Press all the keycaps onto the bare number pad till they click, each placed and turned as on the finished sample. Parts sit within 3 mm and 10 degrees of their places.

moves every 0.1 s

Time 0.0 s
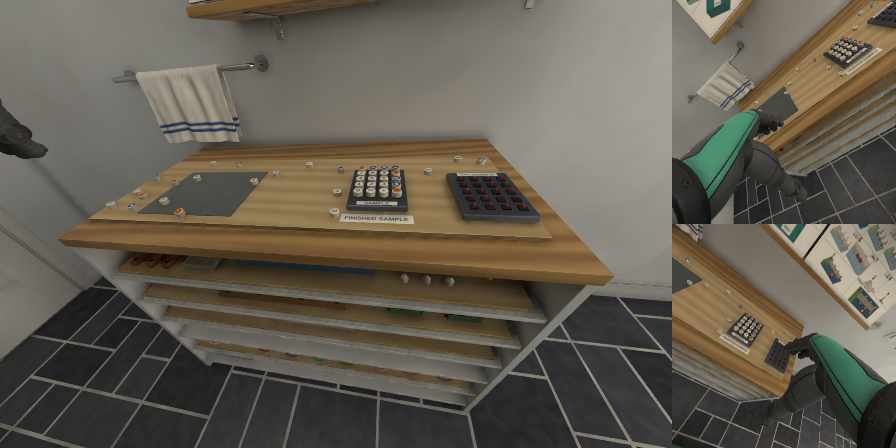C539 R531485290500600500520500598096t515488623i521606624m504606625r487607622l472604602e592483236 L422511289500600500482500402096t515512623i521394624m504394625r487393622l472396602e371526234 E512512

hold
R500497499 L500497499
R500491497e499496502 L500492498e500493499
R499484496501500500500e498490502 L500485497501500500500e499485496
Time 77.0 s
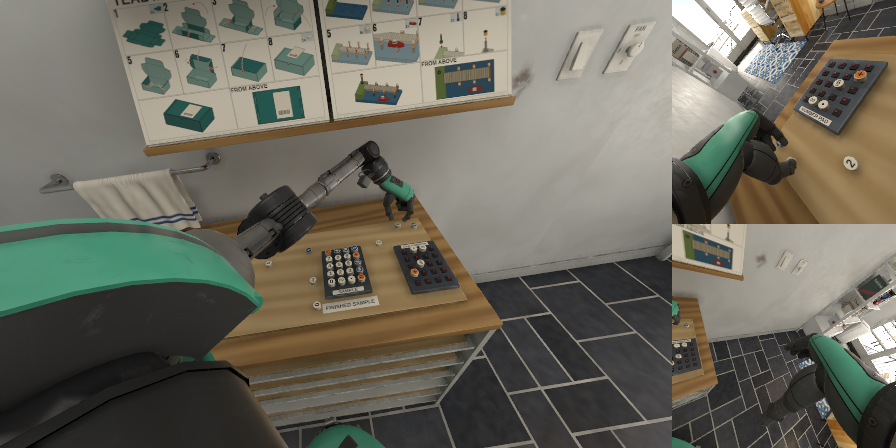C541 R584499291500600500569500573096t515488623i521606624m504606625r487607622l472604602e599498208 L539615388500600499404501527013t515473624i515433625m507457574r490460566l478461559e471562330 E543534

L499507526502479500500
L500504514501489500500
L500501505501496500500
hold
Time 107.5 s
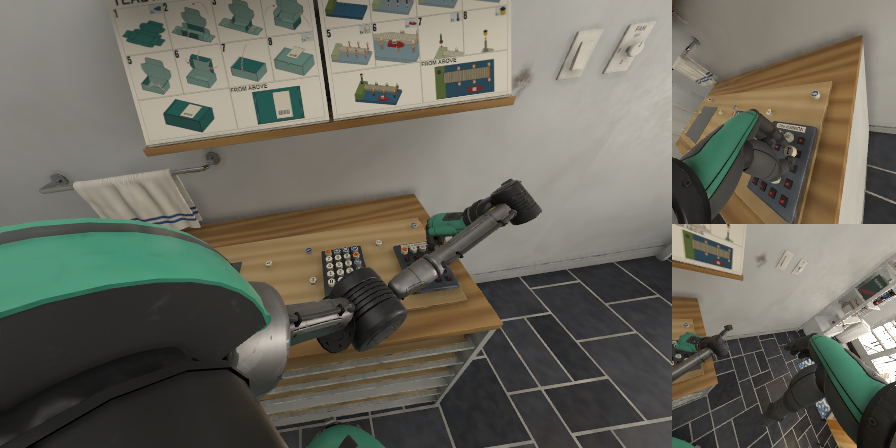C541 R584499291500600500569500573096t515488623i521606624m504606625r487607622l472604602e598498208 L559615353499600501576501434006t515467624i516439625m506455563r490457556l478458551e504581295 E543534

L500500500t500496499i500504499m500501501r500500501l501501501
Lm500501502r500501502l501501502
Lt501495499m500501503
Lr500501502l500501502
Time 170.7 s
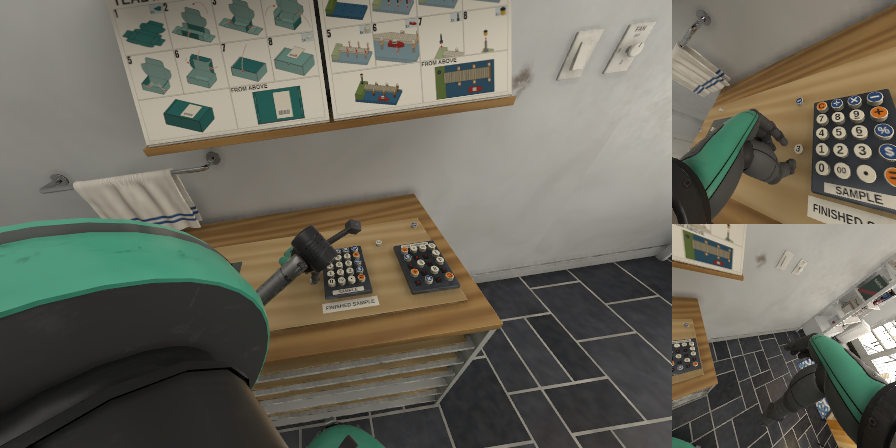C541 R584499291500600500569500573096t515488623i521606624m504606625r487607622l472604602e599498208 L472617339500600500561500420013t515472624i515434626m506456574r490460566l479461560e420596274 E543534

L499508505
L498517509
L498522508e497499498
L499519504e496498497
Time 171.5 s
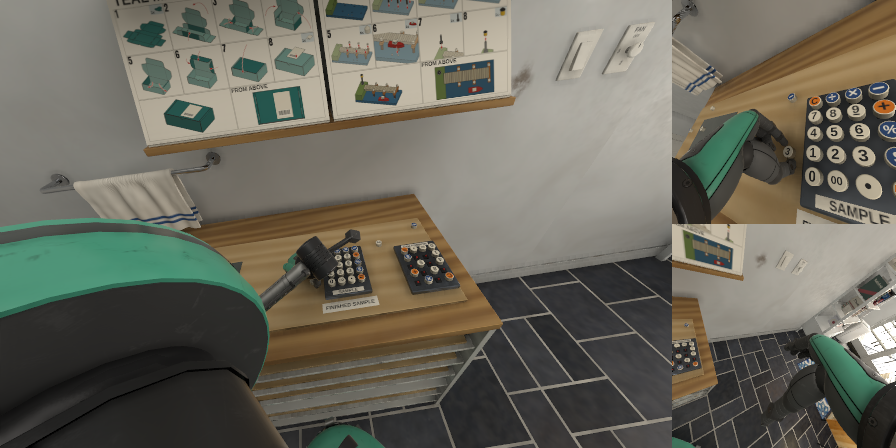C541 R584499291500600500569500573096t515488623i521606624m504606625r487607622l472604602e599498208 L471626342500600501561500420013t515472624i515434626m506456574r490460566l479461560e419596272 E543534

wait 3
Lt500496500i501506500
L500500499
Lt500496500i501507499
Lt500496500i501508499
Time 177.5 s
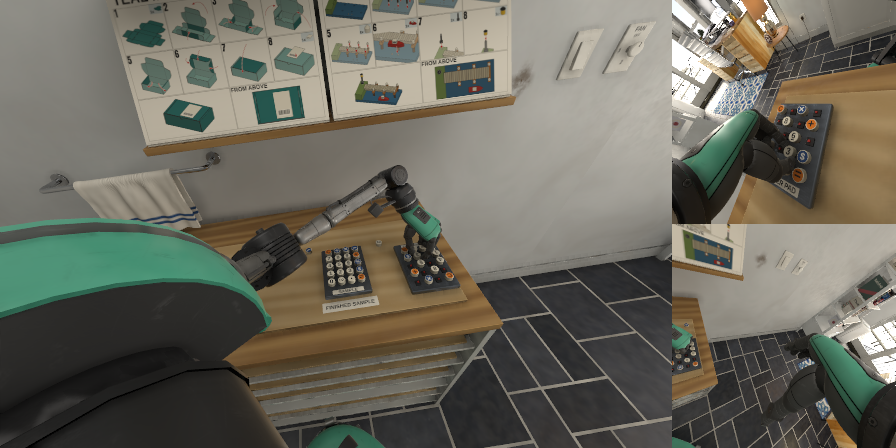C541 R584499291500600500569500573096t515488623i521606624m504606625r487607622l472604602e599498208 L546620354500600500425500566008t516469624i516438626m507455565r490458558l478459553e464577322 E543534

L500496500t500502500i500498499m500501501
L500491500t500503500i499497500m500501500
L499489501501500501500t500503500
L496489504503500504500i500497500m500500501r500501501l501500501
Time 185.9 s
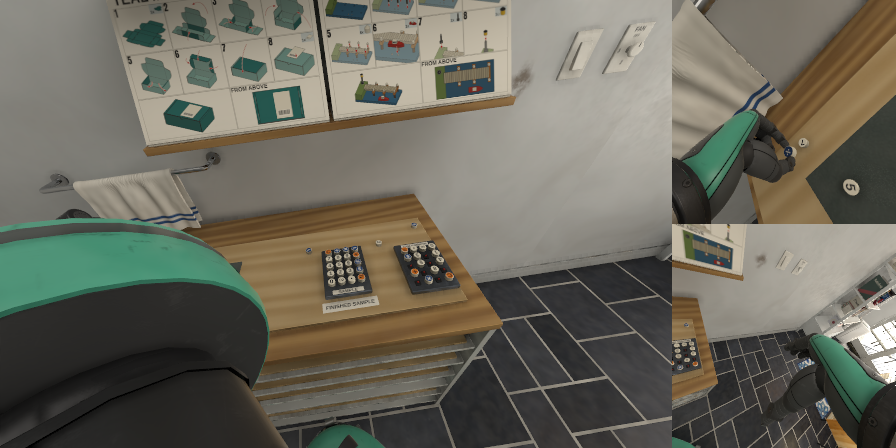C541 R584499291500600500569500573096t515488623i521606624m504606625r487607622l472604602e599498208 L359614370499600499491499400006t515469624i515439625m507456568r490459561l479460555e394568274 E543534

L571498548501490499500t501492498i501508498m500500497r500500497l500500498
L570499544501490499500t501491497i502509497m500500497r500500497l500500498
L570499538501491499500t501490497i502510497m500500497
L570499535501491499500m500499498r499499498l500499498
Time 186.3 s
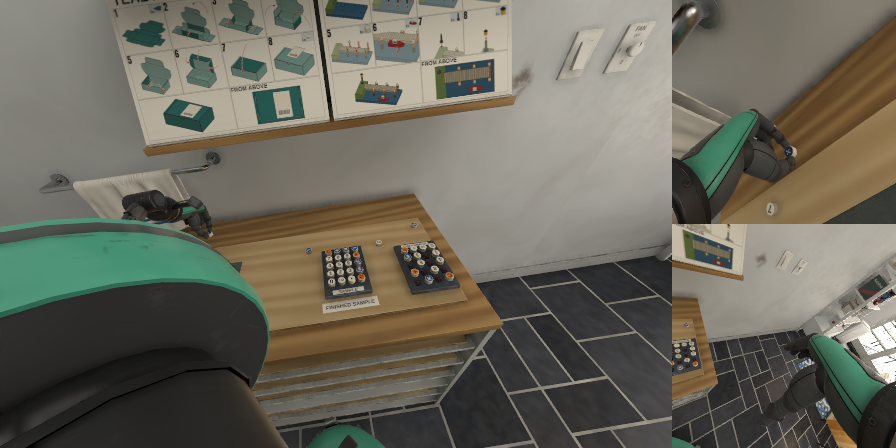C541 R584499291500600500569500573096t515488623i521606624m504606625r487607622l472604602e599498208 L387614388500600500504500400006t515468624i516440625m507456565r490459558l479460553e396570281 E543534

L569499529500490499500m500499498e507496526
L568500525500490499500e507494528
L568499520500491499500r500499499l500499499
L568500516500491500500
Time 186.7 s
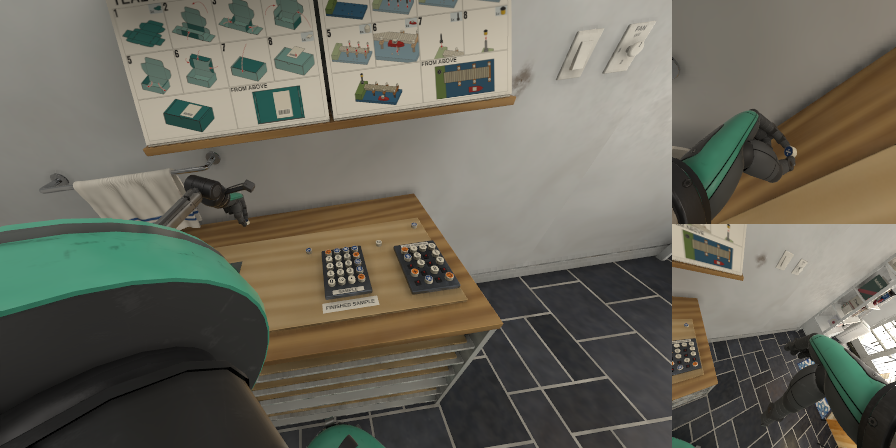C541 R584499291500600500569500573096t515488623i521606624m504606625r487607622l472604602e599498208 L415614398500600499517499401006t515468624i516440625m507455563r490458557l478459551e400568292 E543534

L568498512501490500500
L567500507500490499500
L566500502500490499500
L566500497500491499500
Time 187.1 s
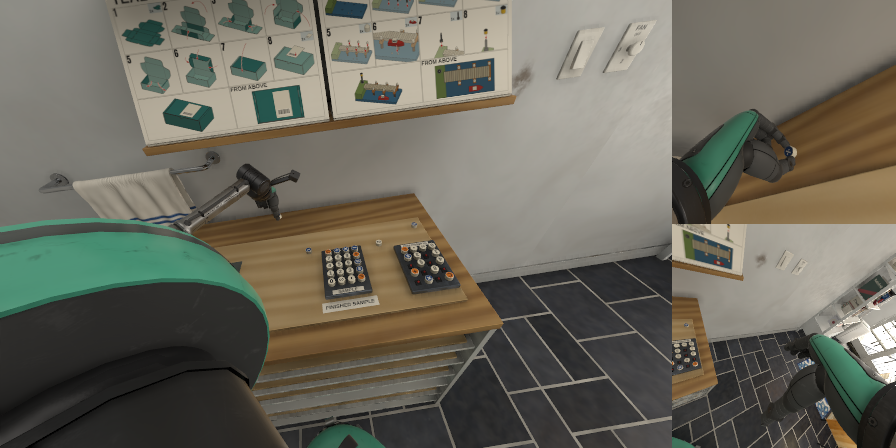C541 R584499291500600500569500573096t515488623i521606624m504606625r487607622l472604602e598498208 L439614402500600500528500404006t515468624i516440625m507455563r490458556l478458551e406565304 E543534

L565500493500490499500
L564501489500490499500
L564501484500490500500
L566500480500491500500
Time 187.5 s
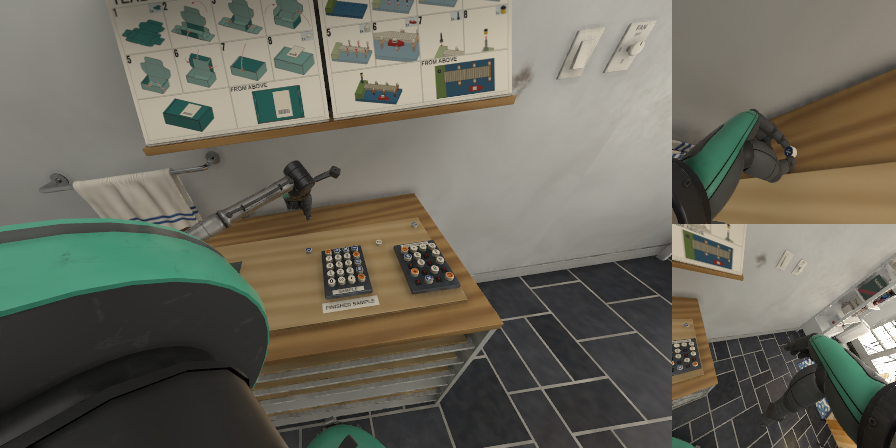C541 R584499291500600500569500573096t515488623i521606624m504606625r487607622l472604602e598498208 L468614398500600500543500410006t515468624i516440625m507455563r490458556l478458551e417567314 E543534

L568499476500491499500
L567499472500491499500
L566500466500491499500
L565500462500491500500
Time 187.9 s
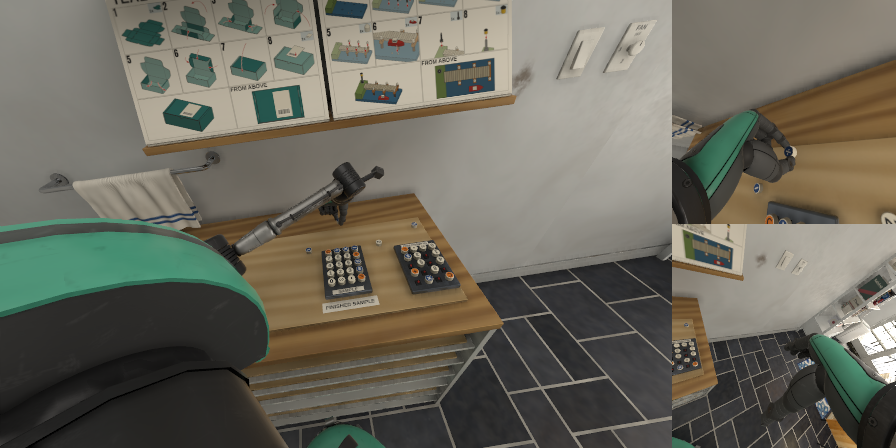C541 R584499291500600500569500573096t515488623i521606624m504606625r487607622l472604602e598498208 L492614388500600500552500415006t515468624i516440625m507455563r490458556l478458551e437578318 E543534

L563501459499491500500e553515500
L561500458499492500500e549505503
L550500463500494499500e529480518
L535501471500495499500e514465527
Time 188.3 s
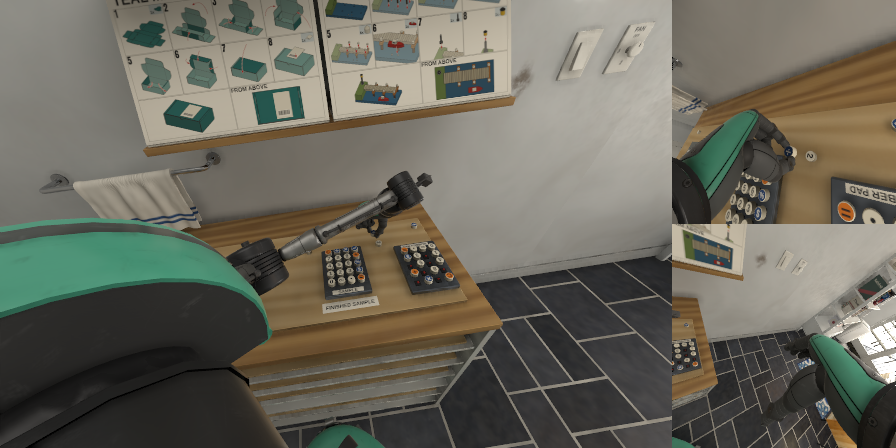C541 R584499291500600500569500573096t515488623i521606624m504606625r487607622l472604602e598498208 L520614370500600501562500422006t515468624i516440625m507455563r490458556l478458551e456580320 E543534

L522502478499495500500e509462526
L520502479498496500500e514469519
L521501480498496500500e518474513
L530501471498496499500e528473511
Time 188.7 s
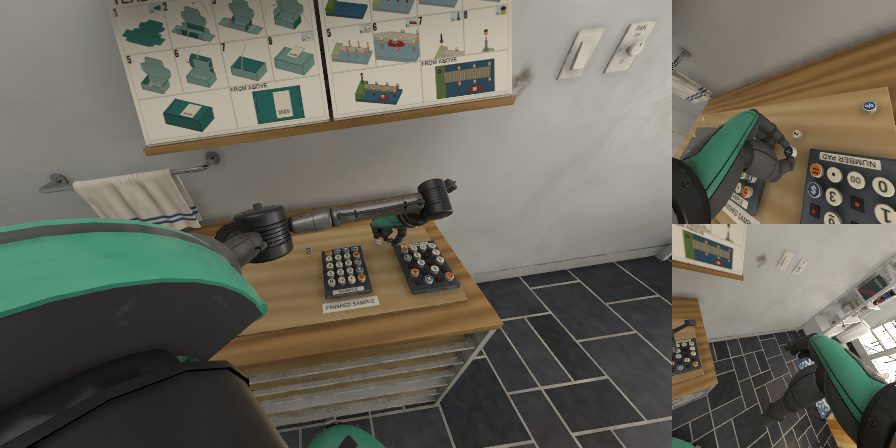C541 R584499291500600500569500573096t515488623i521606624m504606625r487607622l472604602e599498208 L529614361500600501567501426006t515468624i516440625m507455563r490458556l478458551e461567328 E543534

L545502454498494499500e547469507
L553503444499492500500e560470500
L550502445500492500500t502490497r500499500e560477491
L538502457500494500500e546486488
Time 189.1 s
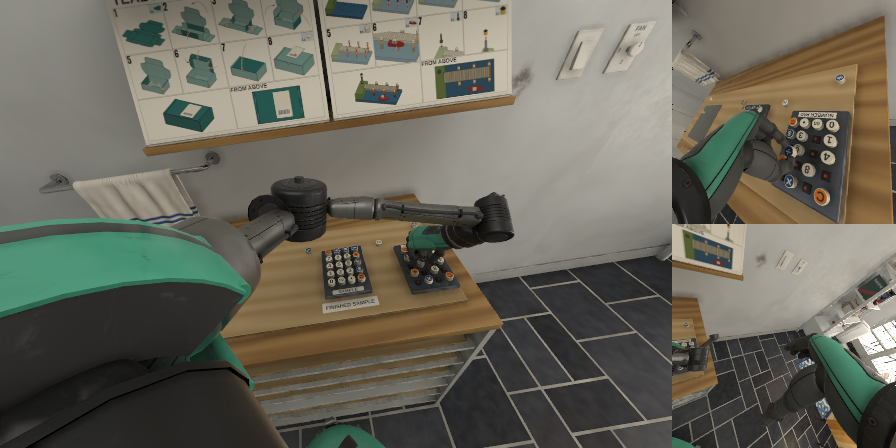C541 R584499291500600500569500573096t515488623i521606624m504606625r487607622l472604602e598498208 L547615341500600501573501432006t515468624i516440625m507455563r490458556l478458551e482556329 E543534

L523500473e528491491
L510500487499498500500e514496495
L503500496t501493499i500506498e504498499
Lt501496499i500504499m500500501r500500501l500500501
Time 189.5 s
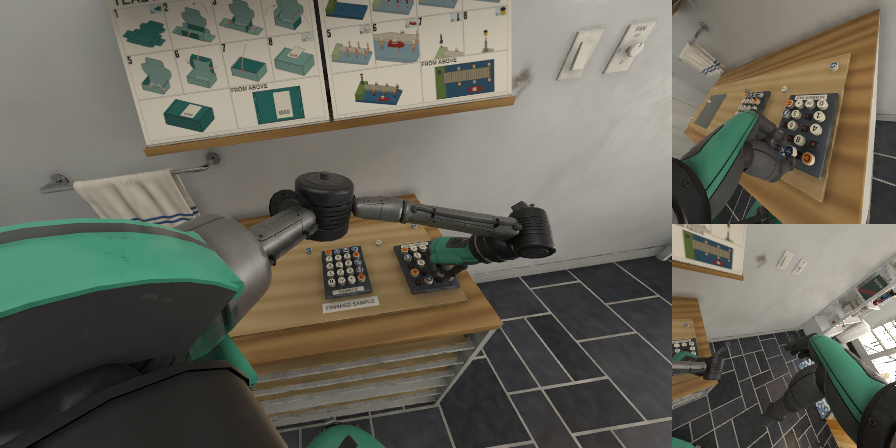C541 R584499291500600500569500573096t515488623i521606624m504606625r487607622l472604602e599498208 L554615334500600500576501435006t516468624i516439626m507455563r490457556l478458551e490553326 E543534

Lm500501502r500501502l501501502
Lm500501503l501501503
Lt500496499r500501502
hold
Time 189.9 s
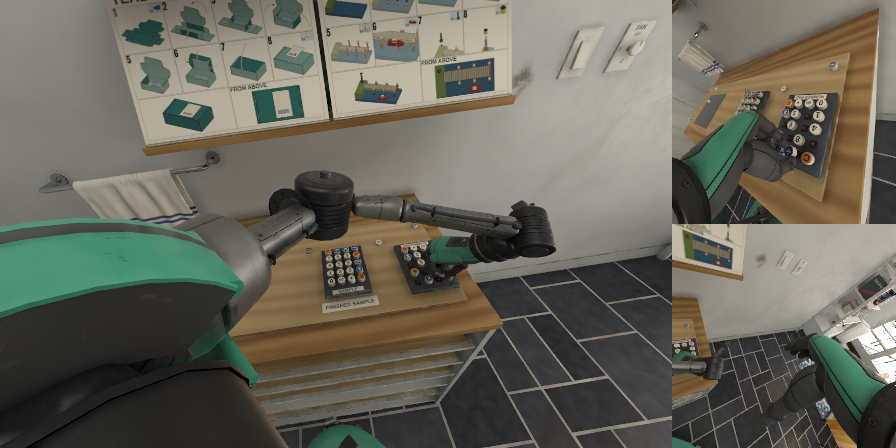C541 R584499291500600500569500573096t515488623i521606624m504606625r487607622l472604602e598498208 L554615334500600500576500435006t517468624i515439626m507456565r490458559l479459553e490553326 E543534

hold
L499503500500503500500
L498506499500505500500m500500502e496496502
L497510499500505500500e497495502
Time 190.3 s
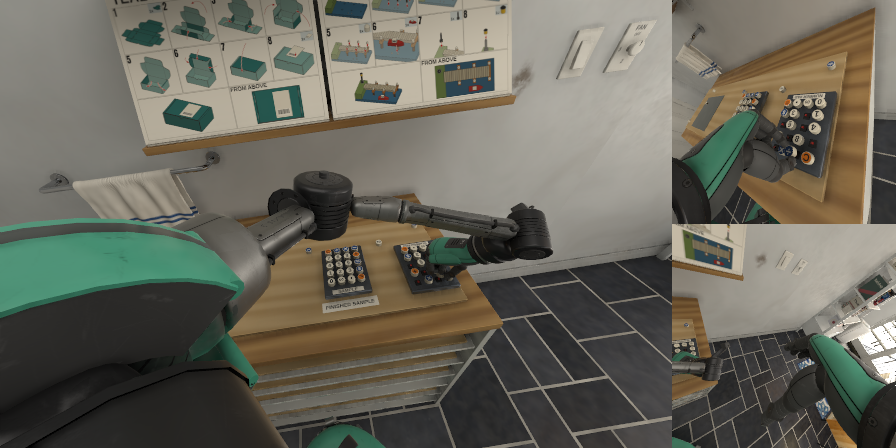C541 R584499291500600500569500573096t515488623i521606624m504606625r487607622l472604602e598498208 L553616334500600500574500432006t516469624i515439626m507456566r490458559l479459554e489553326 E543534

L498510500e499496501
L499510500
L500506500
hold
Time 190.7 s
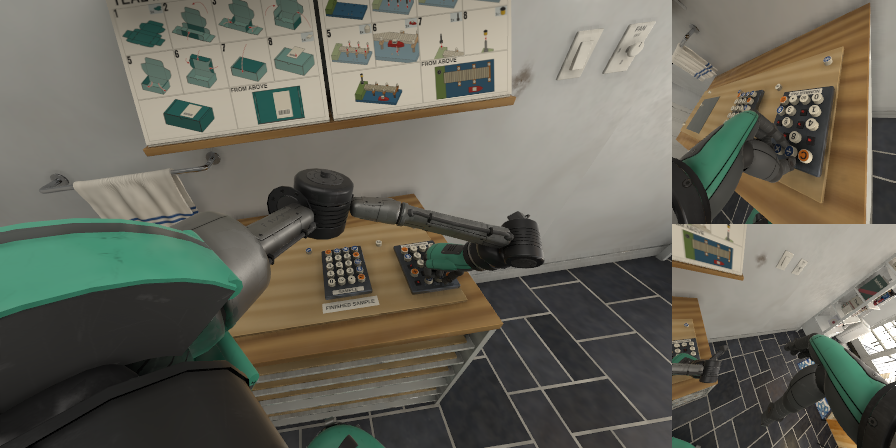C541 R584499291500600500569500573096t515488623i521606624m504606625r487607622l472604602e598498208 L553620334500600500572500431006t516469624i516439626m507456568r490458559l479459554e490553326 E543534

L500501500
Lt499495499i501506498m500500499
Lt499494499i501507498
L500501500t500493498i501508498m500499498r500500499l500500499
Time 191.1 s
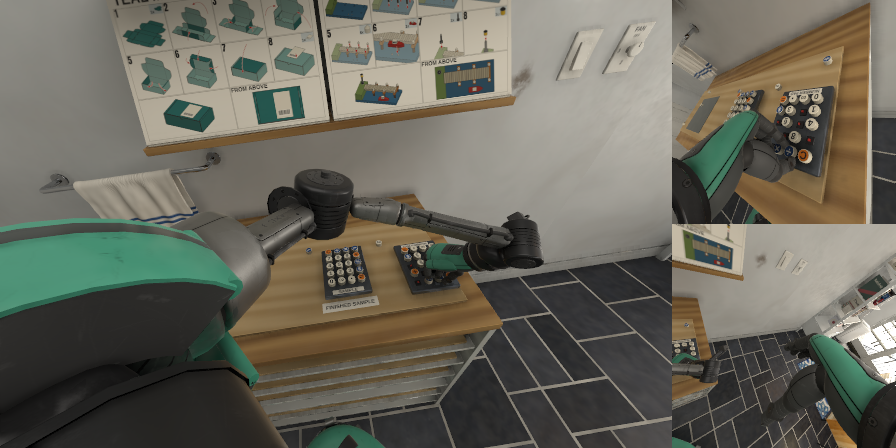C541 R584499291500600500569500573096t515488623i521606624m504606625r487607622l472604602e599498208 L553620334500600500572500431006t516469624i516440625m507456567r490458559l479459554e490553326 E543534

Lt501491498m500499497r500499498l500499498
Lt501490497i501509497
Lt501490497i502510497m500500498r500499498
Ll500500499
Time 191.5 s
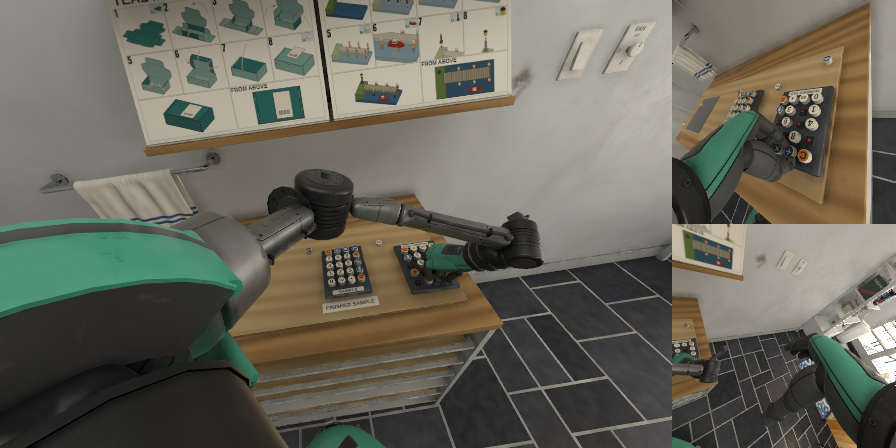C541 R584499291500600500569500573096t515488623i521606624m504606625r487607622l472604602e599498208 L553620334500600500572500431006t516468624i516440625m507455564r490457557l478458552e490553326 E543534

Lt501495499i501505499
L500500500t500500501i499500500m500500501r500500501l500500501
L500499500t500501500i499499500l500500501
Lt500502500i500498500
